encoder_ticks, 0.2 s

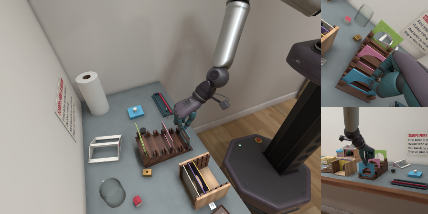R joints 39 70 41 103 27 -28 -69, 596 -13 96, 9 1 -100, 99 10 9, 0, tips 15 40 124, 17 52 125, 6 44 71, -10 40 63, -21 40 57. Torso joints 764. Base. Camera 752 406 628, -12 -72 -68, -97 23 -7
2492,2845,2515,3226,2353,1733,1263,0,15,40,124,17,52,125,6,44,71,-10,40,63,-21,40,57,764,0,0,2048

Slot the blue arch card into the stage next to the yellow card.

2486,2772,2517,3253,2414,1758,1253,0,17,50,120,19,41,121,6,44,68,-10,40,61,-20,40,55,764,0,0,2048
